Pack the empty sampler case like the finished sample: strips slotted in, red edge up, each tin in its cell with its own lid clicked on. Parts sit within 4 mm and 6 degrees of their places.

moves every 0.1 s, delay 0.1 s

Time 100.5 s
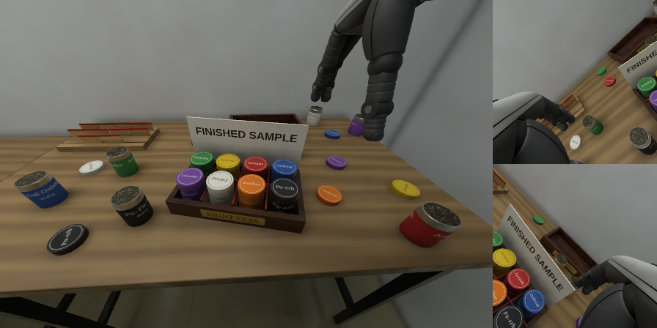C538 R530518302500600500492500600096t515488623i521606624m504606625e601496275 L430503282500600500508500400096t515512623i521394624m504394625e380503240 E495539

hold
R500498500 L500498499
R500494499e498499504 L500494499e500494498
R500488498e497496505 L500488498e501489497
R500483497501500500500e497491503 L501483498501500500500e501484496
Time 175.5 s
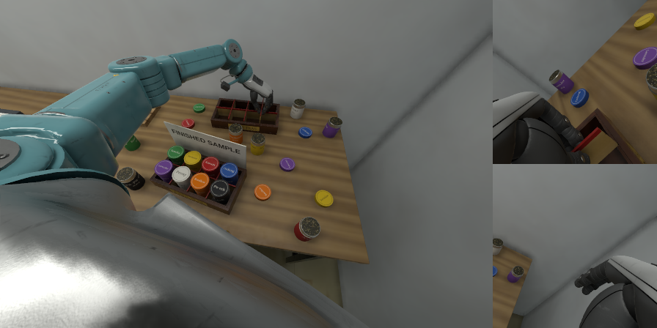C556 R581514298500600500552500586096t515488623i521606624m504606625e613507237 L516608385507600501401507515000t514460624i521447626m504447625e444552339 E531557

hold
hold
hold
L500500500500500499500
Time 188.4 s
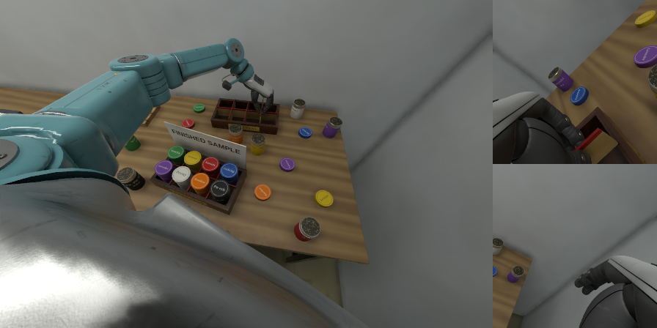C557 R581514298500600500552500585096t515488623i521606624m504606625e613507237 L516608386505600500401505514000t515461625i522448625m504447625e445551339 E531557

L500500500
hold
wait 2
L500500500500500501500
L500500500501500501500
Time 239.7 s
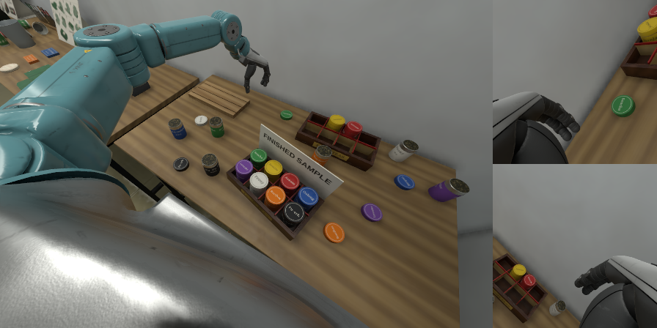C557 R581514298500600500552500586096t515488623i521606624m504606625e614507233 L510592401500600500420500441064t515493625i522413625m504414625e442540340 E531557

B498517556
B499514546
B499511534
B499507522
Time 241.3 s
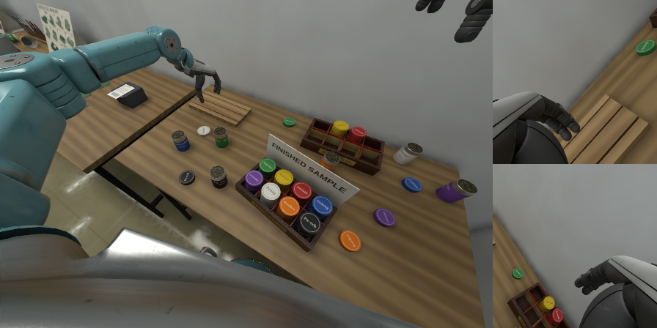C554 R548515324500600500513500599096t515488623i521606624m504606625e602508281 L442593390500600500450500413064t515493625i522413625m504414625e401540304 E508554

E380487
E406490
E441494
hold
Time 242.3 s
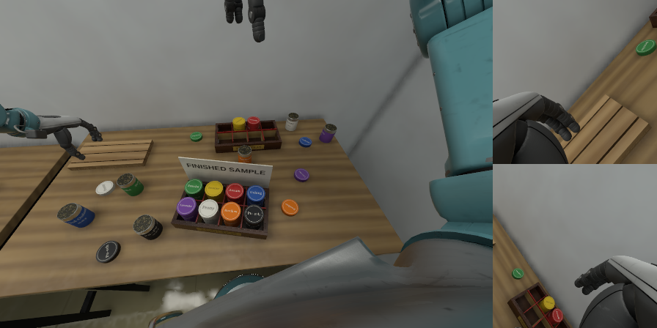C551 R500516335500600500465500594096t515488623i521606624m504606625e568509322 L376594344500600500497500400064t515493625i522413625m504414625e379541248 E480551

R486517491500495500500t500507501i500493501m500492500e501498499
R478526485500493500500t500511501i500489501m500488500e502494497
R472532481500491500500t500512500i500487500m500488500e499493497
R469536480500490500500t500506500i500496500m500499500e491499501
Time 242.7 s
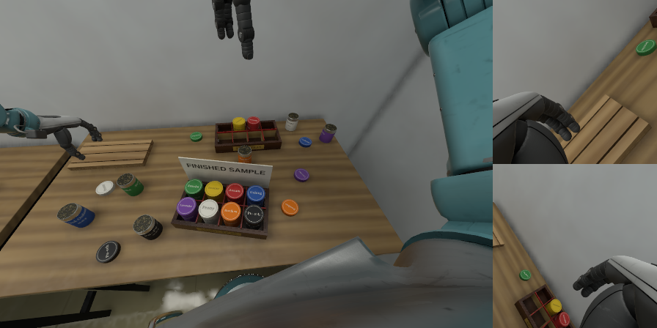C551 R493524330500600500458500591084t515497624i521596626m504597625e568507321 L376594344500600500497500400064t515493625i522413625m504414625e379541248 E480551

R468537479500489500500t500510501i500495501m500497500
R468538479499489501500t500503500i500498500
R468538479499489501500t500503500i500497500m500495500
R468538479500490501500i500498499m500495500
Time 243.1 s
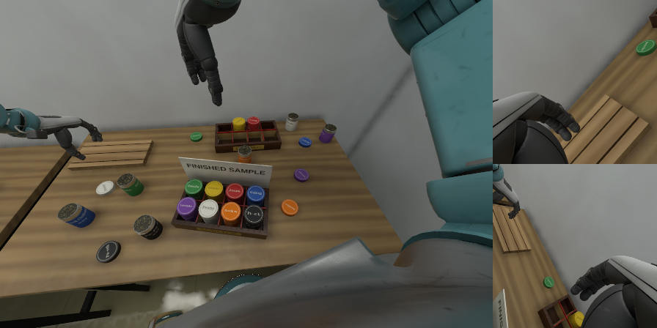C551 R482538323501600500446500584071t515506625i521590626m504593625e562510323 L376594344500600500497500400064t515493625i522413625m504414625e379541248 E480551

R467538479500490500500t500510500i500496500
R467537479500489500500t499500500i500499500m500498500
R468537479500489501500t500498500i500501500
R468538479500489501500e471518500
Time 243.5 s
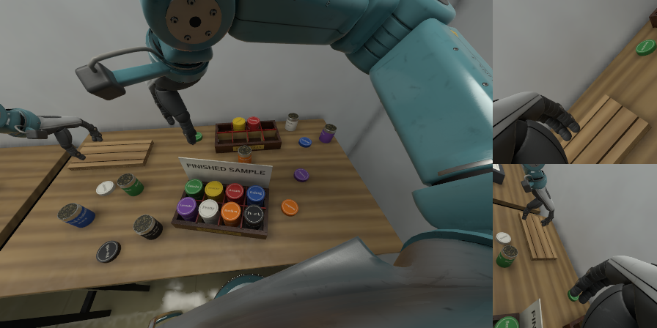C551 R466555313501600500433500574063t515509625i521587626m504588625e548519326 L376594344500600500497500400064t515493625i522413625m504414625e379541248 E480551

R468538479500489500500e470517498
R468537479500489500500e471518497
R468537479500490501500
R468538479500490501500e470527494
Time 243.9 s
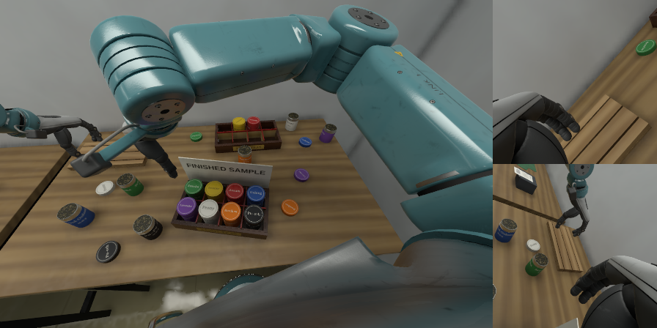C551 R455569305501600500423501564067t515506625i521588625m504588625e538524325 L376594344500600500497500400064t515493625i522413625m504414625e379541248 E480551

R468538479500489501500e472530493
R468537479500489501500
R469537480500490500500
R471538482500490500500e476531487
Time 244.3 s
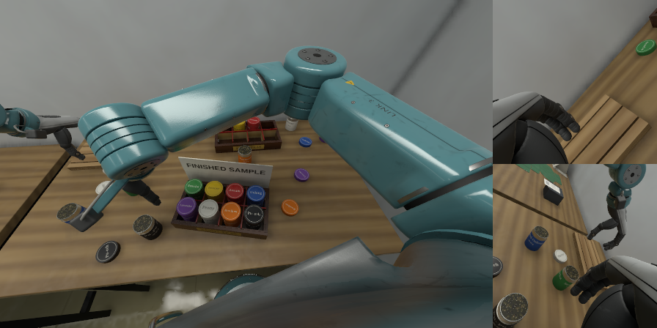C551 R441585296500600500414500551067t515506625i521588625m504588625e526535321 L376593343500600500497500400064t515493625i522413625m504414625e379541248 E480551

R475538484500491501500e482537487
R484533490500495501500e490536489
R493525496e497530493
R499514499e501519497
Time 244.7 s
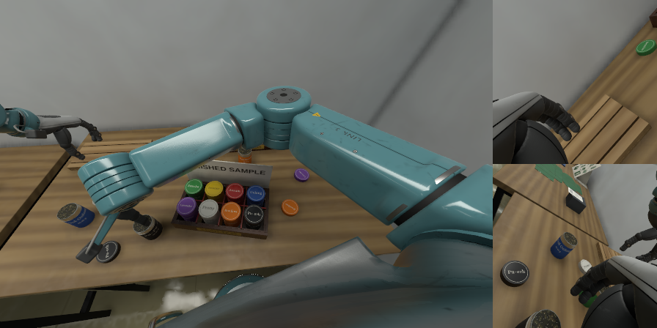C551 R431601289500600500409500541067t515506625i521588625m504588625e517552315 L376594344500600500497500400064t515493625i522413625m504414625e379541248 E480551

R500505500
hold
hold
hold
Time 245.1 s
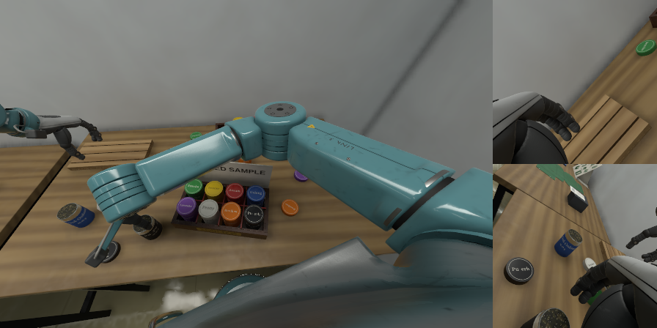C551 R431603289500600500409500541067t515506625i521588625m504588625e518553315 L376593344500600500497500400064t515493625i522413625m504414625e379541248 E480551

hold
R500503500
R500506500
R500508500
R500508500e501511498
R500508499e502515497
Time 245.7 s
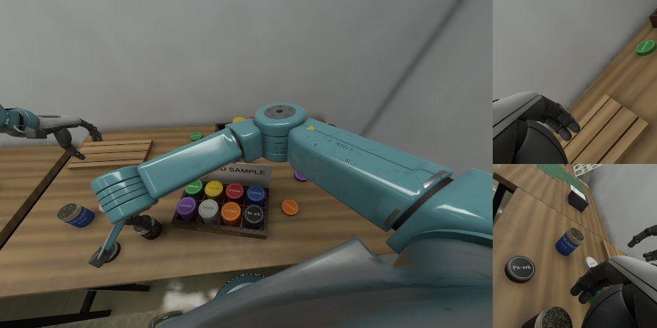C551 R431605289500600500409500541067t515506625i521588625m504588625e518555315 L376593344500600500497500400064t515493625i522413625m504414625e379541248 E480551

R500508500e502514496
R500508500
R500508500
R500509500
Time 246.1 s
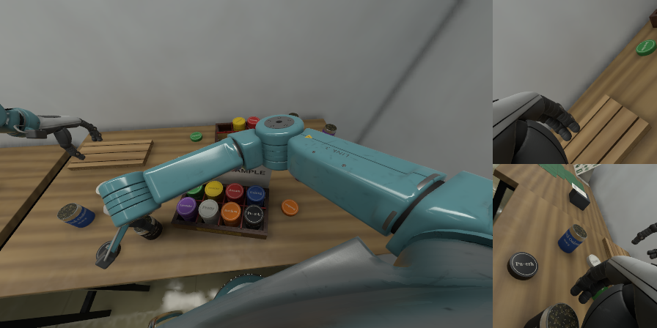C551 R431609289500600500409500541067t515506625i521588625m504588625e518560314 L376594344500600500497500400064t515493625i522413625m504414625e379541248 E480551

R500508500t500502500i500497500m500497500
R500508500t500507500i500492500m500492500
R500507500t500511500i500488500m500488500e502510497
R500505500t500501500i500499500m500499500e502509498
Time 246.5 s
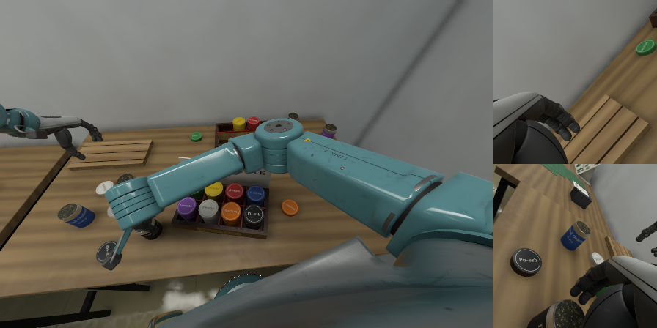C551 R431613289500600500409500541058t515510625i521583625m504583625e519563313 L376594344500600500497500400064t515493625i522413625m504414625e379541248 E480551

Rt500507499i500496499m500498499
Rt501513498i500492499m500496499
Rt501518498i500488499m500493499
Ri500490499
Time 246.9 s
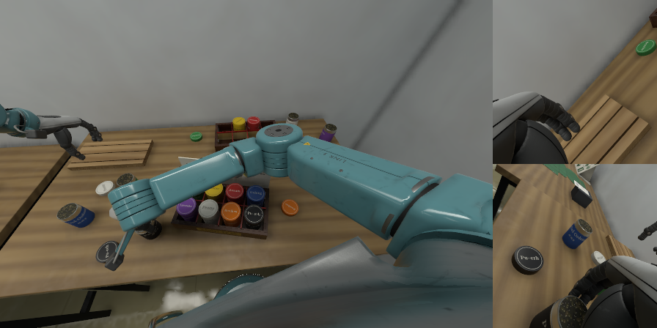C551 R431613289500600500409500541047t515516624i521578625m504579625e519564312 L376594344500600500497500400064t515493625i522413625m504414625e379541248 E480551

R500499500t501516497i499488498m500493499
R500494500t501515497
R500488500t500513498i499490499m500494499
R500485500t500512498i500492499m500495499
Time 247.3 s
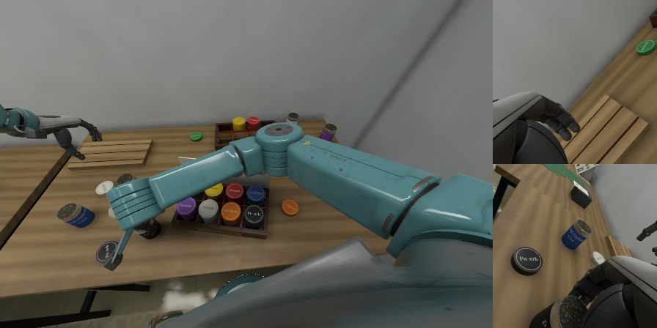C551 R431612289500600500409500541045t516517624i521577625m504577625e519564312 L376594344500600500497500400064t515493625i522413625m504414625e379541248 E480551

R500485500t500511498m500496499
R500486499t500510499i500493500
R500488499t500509499i500494499m501497500
R500492500t500508499
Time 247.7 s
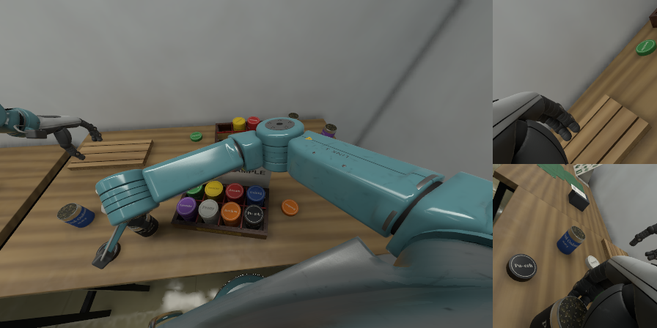C551 R431606289500600500409500541045t515516624i521577626m504577625e518561313 L376594344500600500497500400064t515493625i522413625m504414625e379541248 E480551

Ri500495499
Rt501508499
hold
hold
R500488500
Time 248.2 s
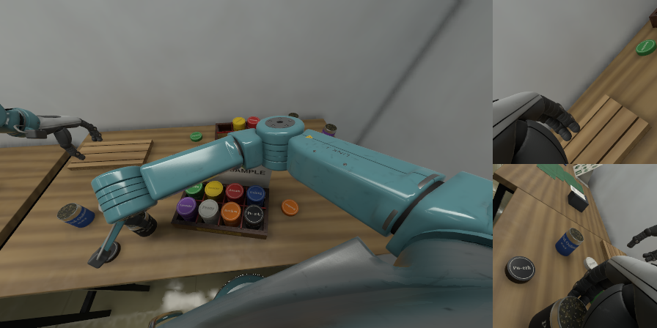C551 R431605289500600500409500541046t515516624i522577625m504577625e518560314 L376594344500600500497500400064t515493625i522413625m504414625e379541248 E480551

R500475500e497483504
R500460500e496463507
R500451500e496446508
R502445502e499436506
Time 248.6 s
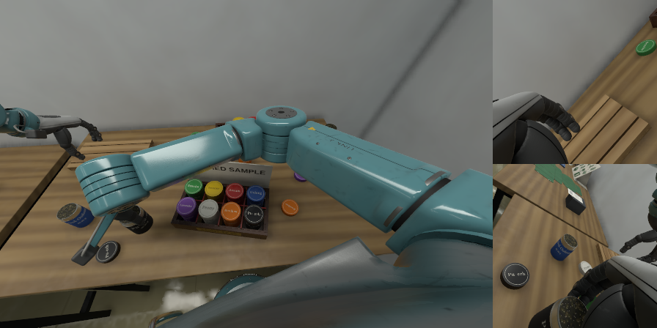C551 R431593289500600500409500541046t515516624i522577625m504577625e517546316 L376593344500600500497500400064t515493625i522413625m504414625e379541248 E480551

R506446505e507437505
R515452515e518457508
R524462525e528480513
R532476533
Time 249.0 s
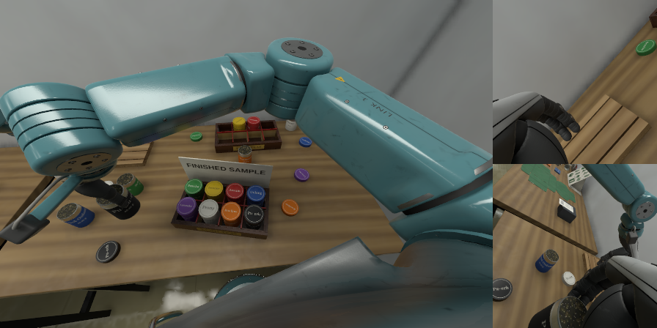C551 R434574292500600500409500541046t515516624i522577625m504577625e521529318 L376593344500600500497500400064t515493625i522413625m504414625e379541248 E480551

R537489538
R539497540
R540500540
R540501539
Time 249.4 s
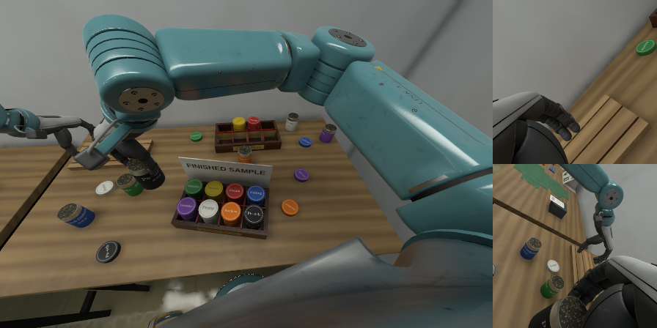C551 R448567307499600500409499541046t515516624i522577625m504577625e538529325 L376594344500600500497500400064t515493625i522413625m504414625e379541248 E480551

R540501539501500499500e546504506
R539500540e546503503
R539500540e545504500
R540500540e544505497
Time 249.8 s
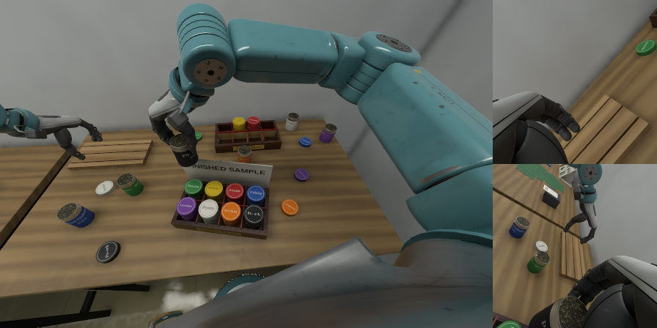C551 R465567323500600501409500541046t515516624i522577625m504577625e558531328 L376593343500600500497500400064t515493625i522413625m504414625e379541248 E480551

R540501540
R539501539
R539500539
R539500540
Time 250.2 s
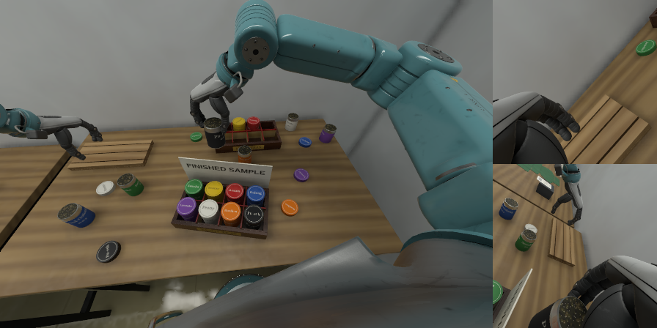C551 R481568340500600501409500541046t515516624i522577625m504577625e575535327 L376594344500600500497500400064t515493625i522413625m504414625e379541248 E480551

R540500540501500499500
R540501540
R540501539
R539500539e518500492
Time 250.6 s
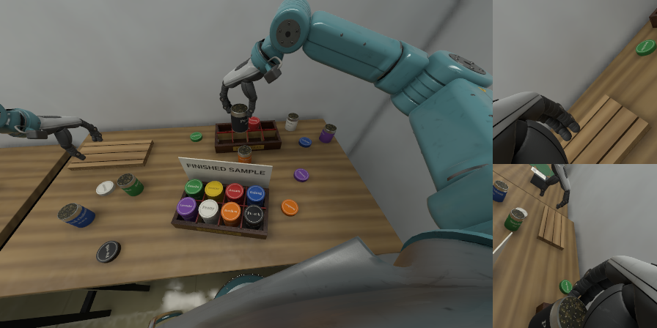C551 R500569359501600502409500541046t515516624i522577625m504577625e588537323 L376594344500600500497500400064t515493625i522413625m504414625e379541248 E480551

R539500540501500500500
R539501540
R538505538
R533517532
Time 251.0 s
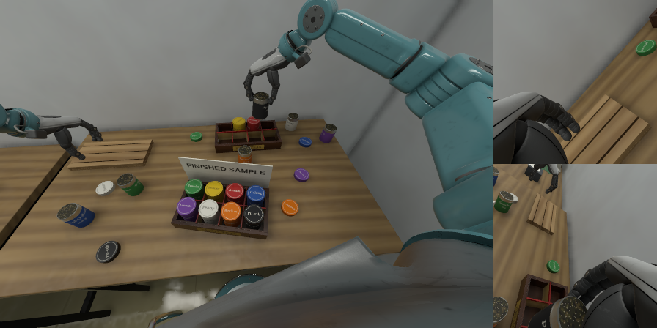C551 R514568373500600502409499541046t515516624i522577625m504577625e591537321 L376594344500600500497500400064t515493625i522413625m504414625e379541248 E480551

R525528525
R515538515
R506542506
R501537501e503512497
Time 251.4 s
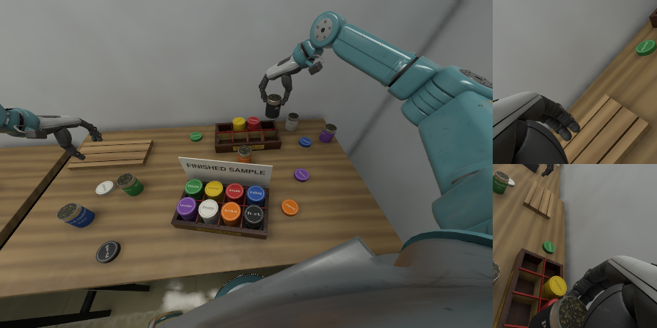C551 R525579384500600502409500541046t515516624i522577625m504577625e592542321 L376594344500600500497500400064t515493625i522413625m504414625e379541248 E480551

R500527500
R500514500
hold
hold
